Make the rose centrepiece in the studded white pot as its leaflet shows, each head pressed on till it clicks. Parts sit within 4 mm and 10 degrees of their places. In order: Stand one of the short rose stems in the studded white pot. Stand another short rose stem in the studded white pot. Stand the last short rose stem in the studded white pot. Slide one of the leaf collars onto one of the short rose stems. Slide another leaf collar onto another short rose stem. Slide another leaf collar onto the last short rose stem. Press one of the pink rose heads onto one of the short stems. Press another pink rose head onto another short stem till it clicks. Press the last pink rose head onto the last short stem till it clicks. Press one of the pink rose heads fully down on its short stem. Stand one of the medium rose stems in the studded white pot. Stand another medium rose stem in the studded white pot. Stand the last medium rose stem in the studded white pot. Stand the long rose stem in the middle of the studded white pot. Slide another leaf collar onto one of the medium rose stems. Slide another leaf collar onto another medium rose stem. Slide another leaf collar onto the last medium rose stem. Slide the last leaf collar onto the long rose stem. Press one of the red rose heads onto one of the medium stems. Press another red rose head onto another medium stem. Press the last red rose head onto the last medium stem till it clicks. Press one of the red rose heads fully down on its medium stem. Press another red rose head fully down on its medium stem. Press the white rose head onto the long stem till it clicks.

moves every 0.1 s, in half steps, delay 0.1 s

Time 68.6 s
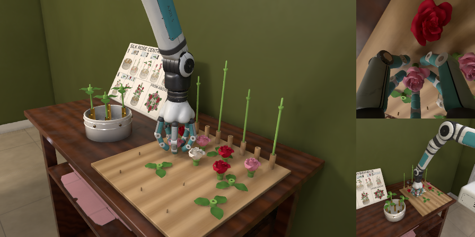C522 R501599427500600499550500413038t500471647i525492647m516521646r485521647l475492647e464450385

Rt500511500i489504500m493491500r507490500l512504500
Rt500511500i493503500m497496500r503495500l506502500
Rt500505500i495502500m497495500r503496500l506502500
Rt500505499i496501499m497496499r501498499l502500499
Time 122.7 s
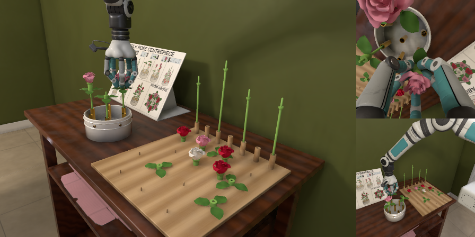C522 R452563475498600495586504551021t500482647i517495647m511516646r490515647l485495646e430438400

Rm499499500
hold
hold
Rt500499500i502499499m501501500r499501500l498499500
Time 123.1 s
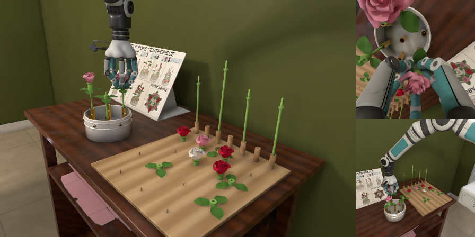C522 R452563475498600495586504551021t500482647i517495647m511515646r489515647l483494647e430438400

R499496497t500495500i505498499m503504500r497504500l494498500
R501494498503500499500t500492500i508497500m505507500r495507500l491497500
R501496498505500498500t500490500i510496500m506508500r494509500l489497500
R501496498505500498500t500489500i511496500m507509500r493510500l489497500
R499494497504500500500t500489500i511496500m507509500r493510500l489497500
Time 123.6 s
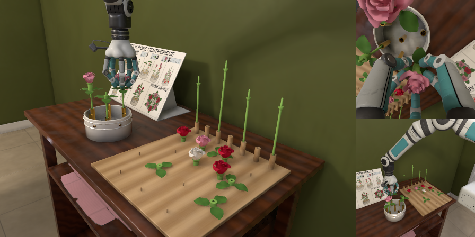C522 R452563475499600497586502551036t500474647i524492646m515521646r485520646l476492646e430437399

R499494497t500489500i512496500m507510500r493510500l489496500
R500494496t500492500
R500488496
R501480498
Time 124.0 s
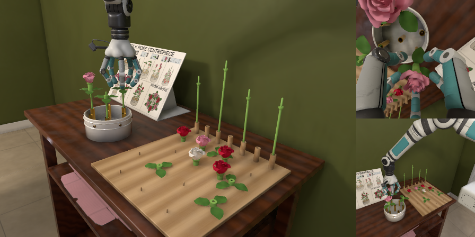C522 R452562475499600499586501551062t500461647i537488646m523531646r477532646l463488646e430435399

R501470498l499500500
R499460497501500498500
R500456496
R499458497
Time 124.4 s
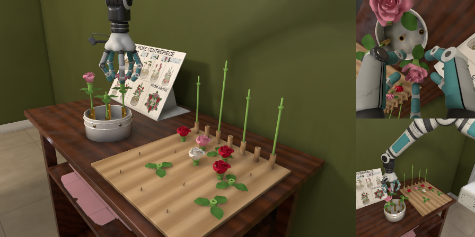C522 R452556475499600499586501551066t500459647i539487646m524533646r476533646l461487646e429432397

R499466497
R499474497
R499486497
hold
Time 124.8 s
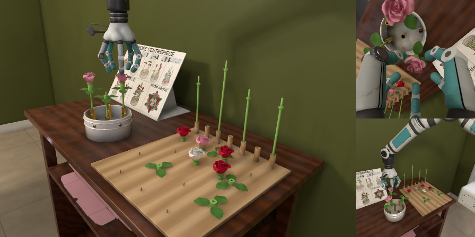C522 R452548475500600499586501551066t500459647i539487646m524533646r476533646l461487646e429427395

hold
hold
R511482490
R525470481500502500500
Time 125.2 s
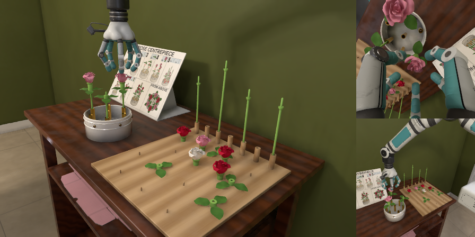C522 R452548475500600499586501551066t500459647i539487646m524533646r476533646l461487646e429427395

R550476464
R577492450500502500500
R594508440500502500500
R599520434500502500500
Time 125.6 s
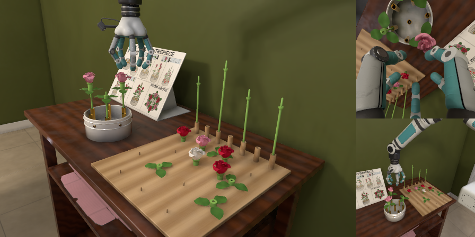C522 R465545467500600499587501550066t500459647i539487646m524533646r476533646l461487646e434423390

R602526433500504500500
R600530432
R600534432501502498500
R599538434501502498500
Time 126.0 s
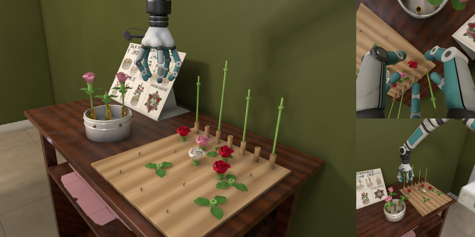C522 R488551453499600499588501548066t500459647i539487646m524533646r476533646l461487646e445424386

R596544437501504498500
R593554438
R588564440
R580572447501502498500
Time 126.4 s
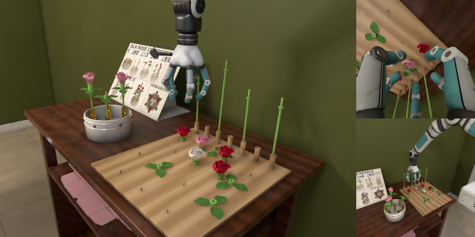C522 R512565437499600500589501546066t500459647i539487646m524533646r476533646l461487646e461434381

R562580458
R540580470
R521566483
R508544493
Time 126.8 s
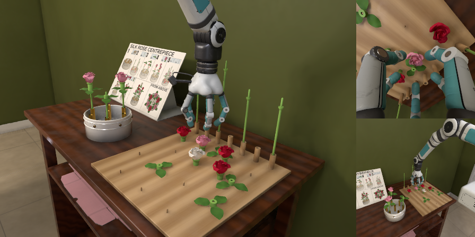C522 R522581431499600500589501545066t500459647i539487646m524533646r476533646l461487646e468445380

R502520496501502498500
hold
hold
R500514500t500502500i499501500m500499500r500499500l501500500
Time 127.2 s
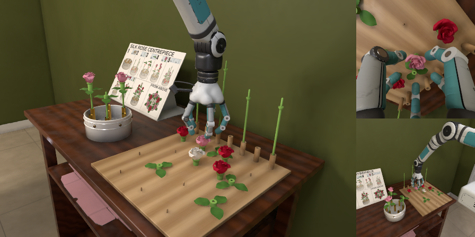C522 R522585431500600500589500545066t500459647i539487646m524533646r476533646l461487646e470450380

R499534502t500505500i496502500m498496500r503496500l505502500
R500548500t500508500i493503500m496493500r505493500l508503500
R500550500500498500500t500510500i490503500m494492500r506491500l510503500
R499544497t500511500i489503500m493491500r507491500l511503500
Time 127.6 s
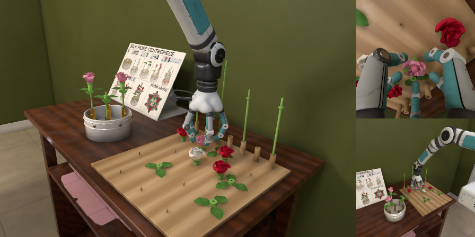C522 R522593431500600500589500545055t500465647i535489646m521529646r479529646l467489647e470456381

R499534497t500511500i489503500m493491500r507491500l511503500
R499518497t500511500i489503500m493491500r507490500l511504500
Rt500511500i489504500m493490500r507490500l511504500
Rt500511500i489504500m493490500r507490500l512504500
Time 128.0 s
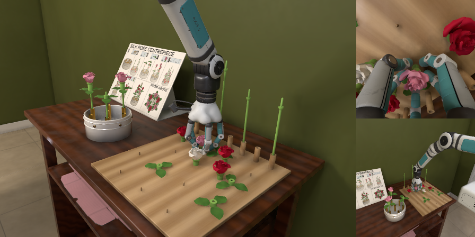C522 R522600431500600500589500545028t500479647i522493647m513518647r487518647l479493647e471464382

Rt500506500i495502500m497496500r503495500l506502500
Rt500500499i495502499m499499499r501499499l505502499
Rt500507496i491503495m493491494r507490494l510503494
Rt500518489i477507484m484478483r516478482l524508483
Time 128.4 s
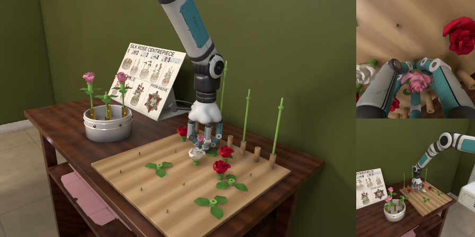C522 R522600431500600500589500545016t500486646i514496647m510514647r490513647l487496647e471464382

Rt500526482i467511472m478470471r522469470l534511470
Rt500529477i463512465m476467463r525466462l538513463
Rt500528478i464511466m476467464r524467463l537512464
R501494498i464511466r525468463l537512464
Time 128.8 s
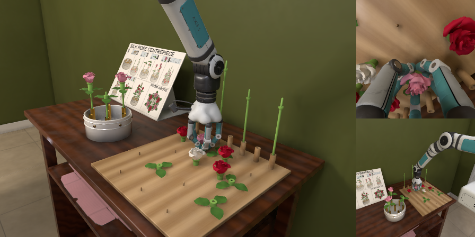C522 R522600431500600500589500545009t500489645i512497645m508511646r491510646l489497645e471464382

R501484498m476467464
R497470496r526469464l538511465
R487456499500498500500
R474446503500494500500
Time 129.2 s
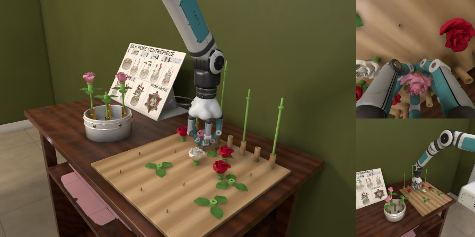C522 R522595431500600500589500546009t500489645i512497644m508511646r491509646l489497645e471460382

R447434510500488500500m476467463r527470463l537510464
R420426515500482500500
R402424520499478502500
R392428522499474502500
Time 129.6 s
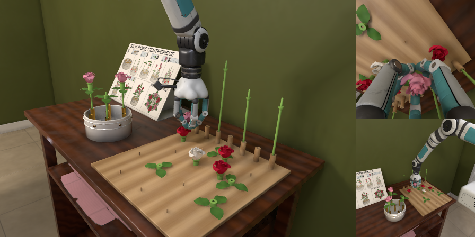C522 R505579435500600500582500557009t500489644i512496645m509511646r492510646l491495645e461439384

R388434523499474502500i463511466m475467463l535515466
R388438523499474502500
R386440522499474502500
R383442523499472502500
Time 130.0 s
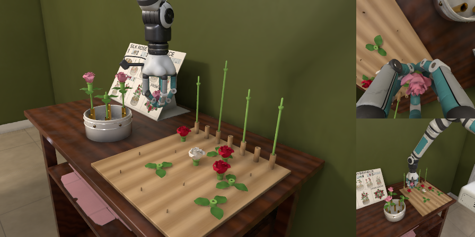C522 R480565441501600500569500572009t500489644i512496645m509511646r492510646l490495645e446423385

R383444524499472502500
R383450524499472502500r527469463l535516466
R388462523500474500500
R400478520500476500500
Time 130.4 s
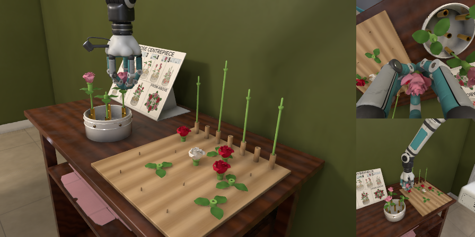C522 R457555446501600500554500584009t500490644i512496645m509511646r492510646l490495645e434415384

R432502512499484502500
R463518507501492503500
R486514502501496503500
hold
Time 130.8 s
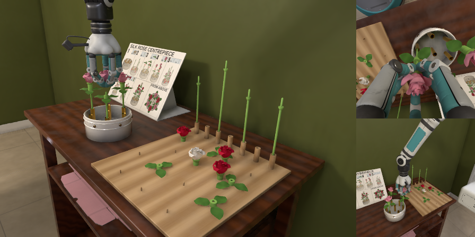C522 R444556449500600500545500589009t500490644i512496645m509511646r492510646l491496645e426414386

R500498496t500526480m474467462l534517466
hold
R499500497r528469462
R499510497
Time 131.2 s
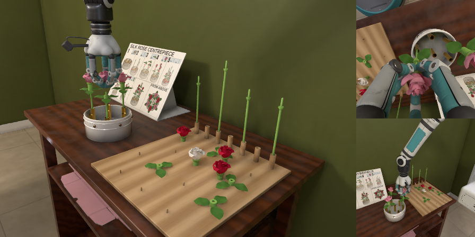C522 R444556449500600500545500589009t500490644i512496645m509511646r492510646l490496645e426414387

R500518496
R502520496
R501520498
R496518498m470469461r524466462l535511467
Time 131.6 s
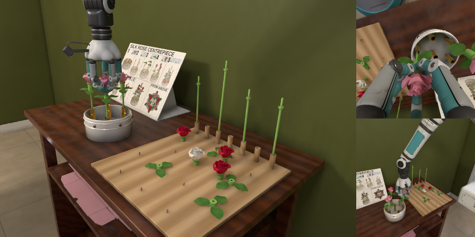C522 R444561449500600500545500589010t500491644i509493644m514506645r497514646l490502644e427417388

R493512501t501524482i468516468m466479466r518463464l537500468
R496510500t500523482i470516470m466488474r512462468l534495472
R497512496i471516471m465489475r511463468l534495471
R497516496t500522483i471516473m464491476r511464470l533496473
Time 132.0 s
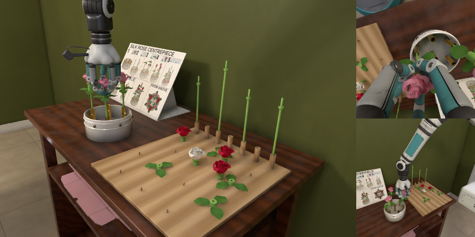C522 R443563449500600500545500589010t500492644i507491643m515498641r502515644l493503643e427419390

R499516497i472516473m464492476l532496473
R499504497495500497500t500521484i472516474m472485476r512466472l530504474
R497494496490500498500r512467473l529504474
R497494496492500498500i472516475m471485477
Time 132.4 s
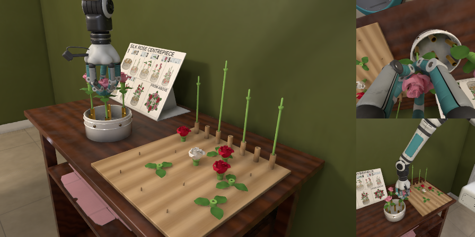C522 R443563449502600497545502589011t500492644i507490643m516498641r502515644l493503643e426420390

R500496496i473516475l530501474
Rl529501475
hold
Rt500520485i473516476r511467474
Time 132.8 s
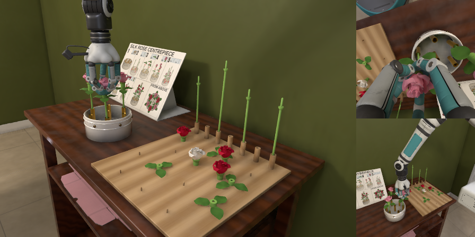C522 R443563449502600495545504589011t500492644i508490643m516498641r502515644l493503643e426420391

R499492497502500501500m471486478
R499482497505500503500l529501475
R499476497507500503500
R499476497507500503500
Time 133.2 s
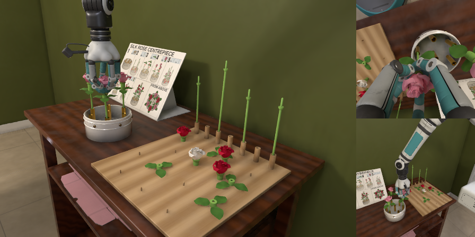C522 R443560449501600498545501589011t500492644i508490643m517497642r502515644l493502643e426417389

R499482497
R500492496i472517475m470487477
Rm470487478
Ri473517476
Rt500519486i473515477m472486478r512469475l527503477
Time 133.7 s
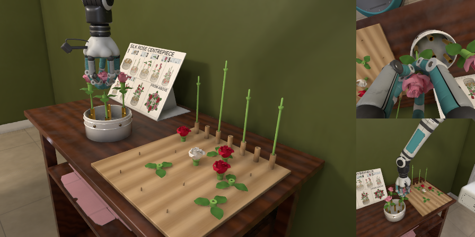C522 R443558449500600500545500589011t500492644i508489643m517497641r502515644l493502643e426415387

R499492497t500510494i486508491m486491491r506484490l514501490
R499486497t500499500i499500500m499500500r500499500l500500501
R500482496i500501500m500501500r499500500l499500500
R498482495t500500499i500501499r499500500l500499499
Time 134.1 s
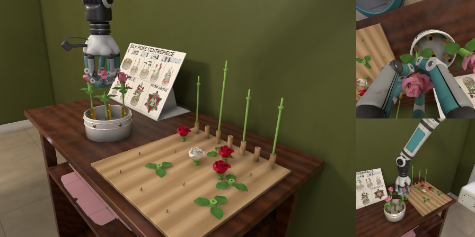C522 R443556449500600500545500589015t500490645i510487645m519498642r502516645l491502645e426414386

R498486495t500500499i500502498m499501499r499500499l500499498
Rt500499499i500502498m499501499r499500499l499499499
Rt500497500i501502499m500502499r498502499l498498499
Rm500502500l498498500
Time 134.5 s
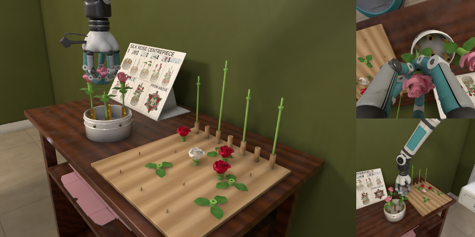C522 R443554449500600500545500589016t500489643i512486644m520499642r500518644l490502643e425413385

Ri499502499
Ri498502499l499500500
Rr500499500
Ri497502499
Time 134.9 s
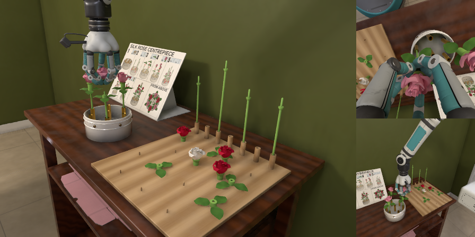C522 R443554449500600500545500589018t500488643i513486644m520501642r499519644l488500643e425413385

hold
Rt500496503i504508502m490513505r490496503l497495504
Rt500499503i501509502m488510505r492493503l499496504
Rr492498502l501497503
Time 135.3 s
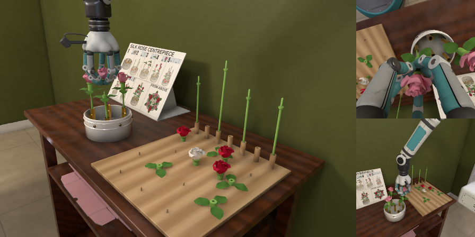C522 R443554449500600500545500589017t500486645i515490646m515507645r493517646l487498645e425413385

Rt500503501i497504501m497505501
Rt500499500i499501500m496500499r502497499l502500499
Rt500503498i495502497m494495496r506492496l506502496
Rt500505496i492503494m491490493r508489493l510503493
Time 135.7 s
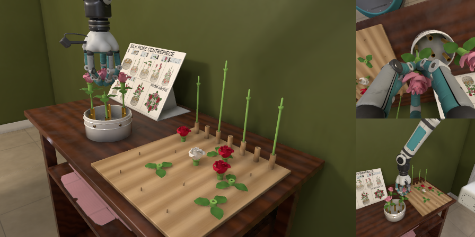C522 R443554449500600500545500589017t500487646i514496647m511512647r488516647l487496647e425413385

Rt500507496i490503494m489489492r509488493l512504493
hold
Ri492503495
Rm489492493
hold
Rl511505493
hold
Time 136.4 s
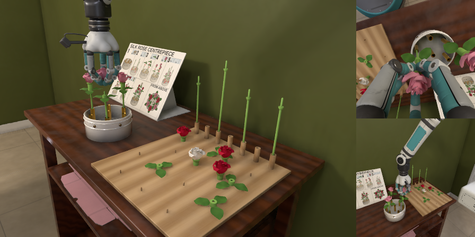C522 R443554449500600500545500589012t500489645i511496645m511509646r490513646l488495646e425413385

hold
Rt500509495i488505492m487489490r510487490l515507490
Rt500518488i476509482m479478479r518476479l527511479
Rt500527479i465512467m472469463r525467464l538514463
Rt500526479m472470463r525467464
Rt500523482i468510471m473473467r524468466l531517469
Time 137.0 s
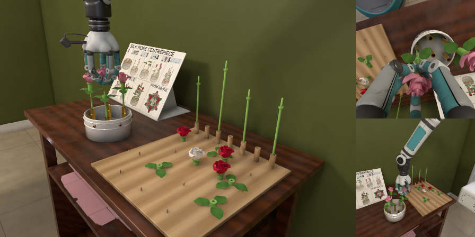C522 R443554449500600500545500589009t500492643i508495643m512506645r491513646l492494644e425413385

Rt500517488i478511481m475480476r519473476l525514478
Rt500515489i479509482m478490485r518473477l522514480
Ri480510483m477491485
R501500498m476491485r519471474
R498512499501500498500r519470474
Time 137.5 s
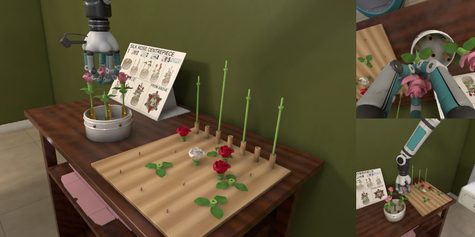C522 R443554449500600500545500589008t500492643i506494642m511501643r491514646l493495644e425413385

R494526499m475492485r519470473l522514480
R494530499
R498526499l523515479
R502520496m474493485r519470473
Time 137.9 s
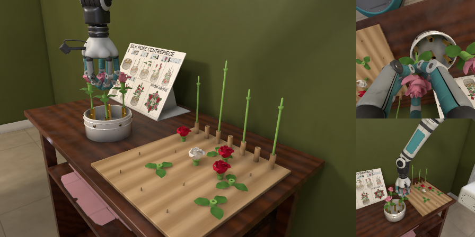C522 R442560449501600500545500589008t500492643i506494642m511501643r490514646l493495644e426417389

R503518493t501515490
R503514493t501514490m473494485r520469472
R502512496t501515489i480510482r521469470l524515478
R500516496t500518486i476511478m471488479r527471465l528513473
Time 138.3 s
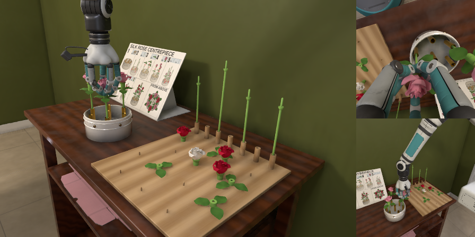C522 R443563449501600500545500589007t500493643i506495642m511502643r487509645l493496644e426418390

R502512501t500519485i474511476m477477473r523480475l528510473
R502500501496500500500t500521483i472511473m476476470r524478473l530511470
R502492501492500498500m476476470r525478472
R502494501t500522482
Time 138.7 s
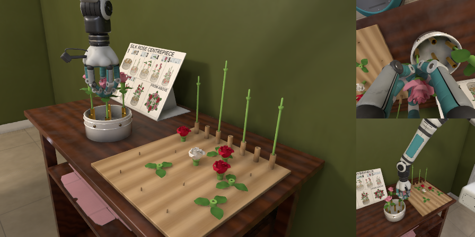C522 R442564448501600498545501589004t500493643i507495642m509504643r489504642l494497643e426420390

Ri471512472m475475469
R500498496r525476470l531511469
Rt500523481i471512472m474475469r524476470l530511469
R500498500500500500500i472512472
